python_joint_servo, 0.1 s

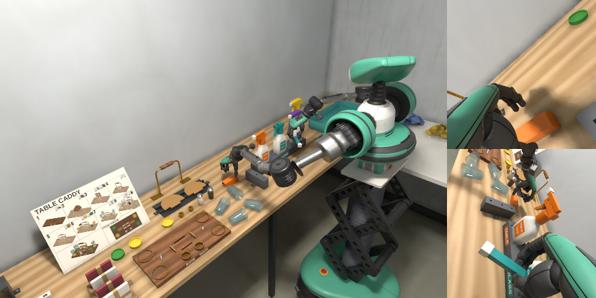R joints 74 41 -79 118 61 -61 19, 422 3 189, 7 -5 -100, 53 85 0, 9, tips 16 36 123, 23 60 125, 7 60 124, -10 42 56, -22 42 51. L joints 46 60 -54 83 58 -46 19, 573 373 74, 0 1 -100, -100 7 0, 61, tips 15 -9 125, 24 -85 125, 6 -85 126, -10 -40 66, -21 -39 59. Torso joints 316. Base. Camera -489 1304 1100, 65 -55 -52, -67 -73 -7
right.servo_j([1.284, 0.724, -1.374, 2.065, 1.057, -1.070, 0.326])
right.gripper.move(0.009)
right.move_thumb(0.016, 0.036, 0.123)
right.move_index(0.023, 0.060, 0.125)
right.move_middle(0.007, 0.060, 0.124)
right.move_ring(-0.010, 0.042, 0.056)
right.move_little(-0.022, 0.042, 0.051)
left.servo_j([0.811, 1.048, -0.939, 1.446, 1.009, -0.799, 0.326])
left.gripper.move(0.061)
left.move_thumb(0.015, -0.009, 0.125)
left.move_index(0.024, -0.085, 0.125)
left.move_middle(0.006, -0.085, 0.126)
left.move_ring(-0.010, -0.040, 0.066)
left.move_little(-0.021, -0.039, 0.059)
torso.move(0.316)
base.move(0.000, 0.000, 0.000)

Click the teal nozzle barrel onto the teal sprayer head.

right.servo_j([1.388, 0.667, -1.307, 2.053, 1.039, -1.258, 0.617])
right.gripper.move(0.000)
right.move_thumb(0.020, 0.066, 0.109)
right.move_index(0.020, 0.043, 0.118)
right.move_middle(0.005, 0.046, 0.117)
right.move_ring(-0.010, 0.042, 0.057)
left.move_little(-0.021, -0.039, 0.060)
